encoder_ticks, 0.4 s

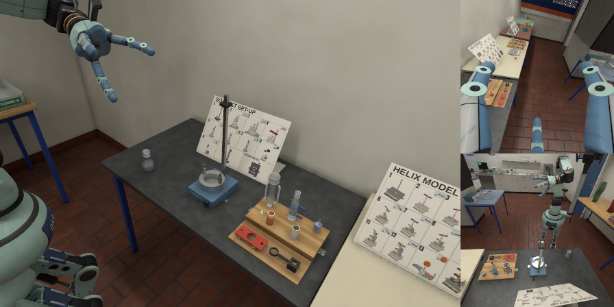R joints -16 -20 121 -74 80 -146, 344 -148 1337, 33 -88 -34, -93 -23 -30, 142, tips 0 -82 147, 71 41 147, -71 41 147. Torso joints 277. Base. Camera 253 -803 1551, 42 70 -58, 87 -48 5
1866,1821,3421,1206,2959,390,142,0,-82,147,71,41,147,-71,41,147,277,0,0,2048

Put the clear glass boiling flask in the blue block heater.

1869,1822,3420,1206,2956,389,142,0,-82,147,71,41,147,-71,41,147,277,35,-34,2079
